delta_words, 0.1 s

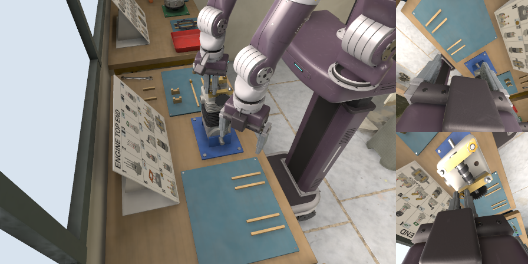R 32 519 646, 0 100 1, 98 0 -22, 14. L 104 505 419, 0 100 0, -83 0 56, 94. Base. Camera 787, -2 75 66, 100 2 0

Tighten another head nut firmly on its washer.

R right 0 close 5 L right 0 B500500500
